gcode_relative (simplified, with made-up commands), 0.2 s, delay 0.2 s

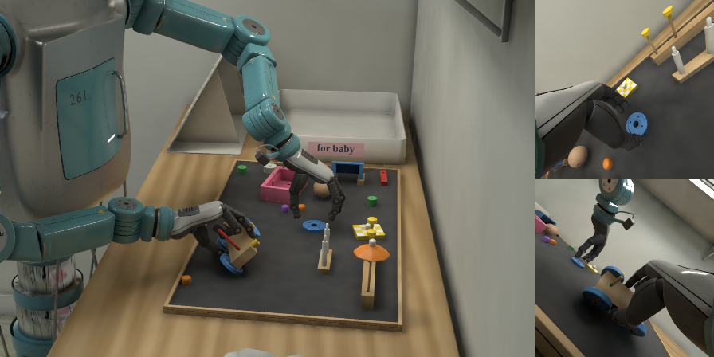R 421 33 50, 60 35 -72, 62 36 70, 26, tips 14 20 124, 15 77 125, 6 45 63. L 503 240 45, 1 0 -100, -94 -34 -1, 56, tips 15 -11 125, 24 -82 125, 6 -83 126. Base. Camera 1039 -1370 791, -34 86 -37, 93 37 1

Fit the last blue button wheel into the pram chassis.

T1 G91 G1 X0.0 Y0.0 Z0.0 A0.0 B0.0 C0.0 S11.5
T2 G91 G1 X0.8 Y-0.9 Z-12.1 A0.4 B0.3 C0.0 S56.5
